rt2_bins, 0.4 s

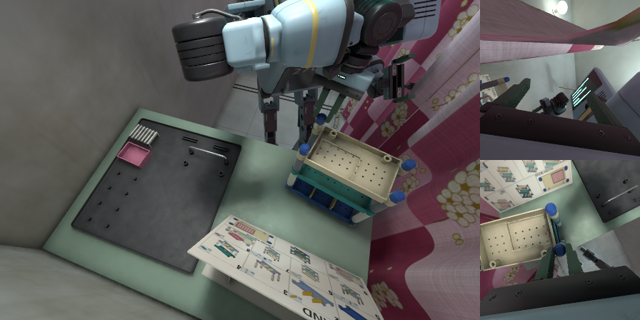R 374 -124 291, 23 -24 -94, -71 -70 0, 22. L 252 223 224, 55 -24 80, -81 9 58, 110. Base. Camera 682 -383 741, -45 6 -89, 20 98 -3

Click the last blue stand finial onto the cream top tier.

0 127 132 127 128 128 128 255 128 128 128 128 128 128 0 128 128 128
